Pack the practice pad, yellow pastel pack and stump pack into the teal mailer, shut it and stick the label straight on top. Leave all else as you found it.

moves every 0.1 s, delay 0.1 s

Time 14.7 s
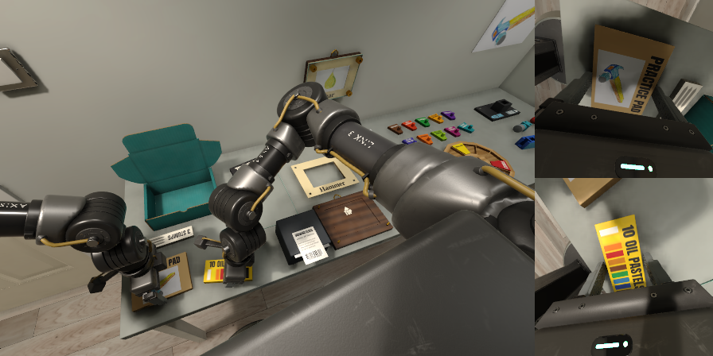C552 R479665298475597499495500600059e526572347 L433664292500600500464500593104e386557281 E474552

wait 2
R500495500 L500495500
R500485500 L500484500
R500476500 L500475500
R501471499 L501470500
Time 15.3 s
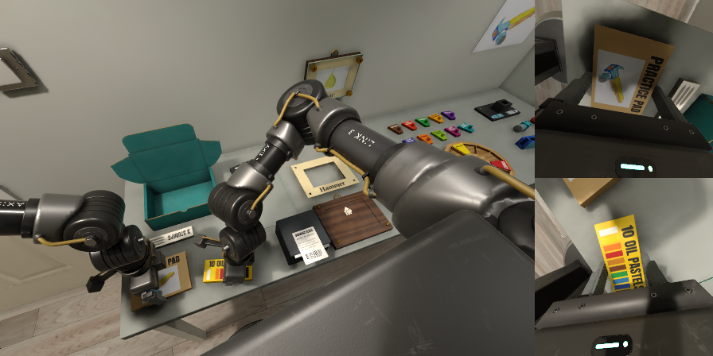C552 R479662298475597499495500600058e526570347 L433662292500600500464500593105e386555280 E474552

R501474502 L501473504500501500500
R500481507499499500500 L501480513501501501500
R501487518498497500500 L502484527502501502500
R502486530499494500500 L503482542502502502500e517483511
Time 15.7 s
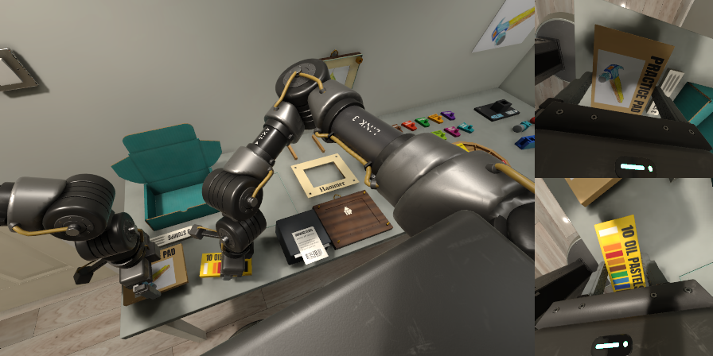C552 R479652299475597498494500600058e525561349 L434651294500600501464499593105e386547281 E474552

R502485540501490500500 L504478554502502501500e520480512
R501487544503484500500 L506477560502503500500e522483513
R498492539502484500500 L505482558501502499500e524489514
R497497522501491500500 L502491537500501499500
